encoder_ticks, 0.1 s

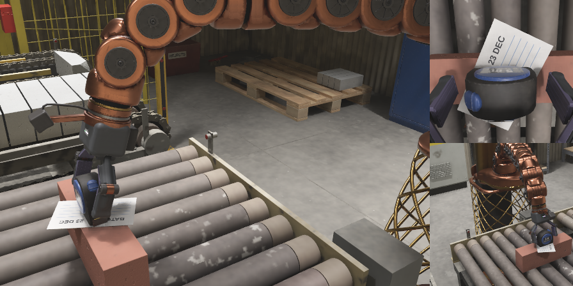R joints 12 27 4 3 6 24 -21, 832 -212 867, 32 1 -95, 1 -100 -1, 96. Torso joints 583. Camera 955 364 1230, -47 -77 -43, -86 52 0
2190,2352,2088,2078,2117,2321,1810,96,583

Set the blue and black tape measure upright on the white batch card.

2190,2349,2088,2080,2116,2321,1810,96,583
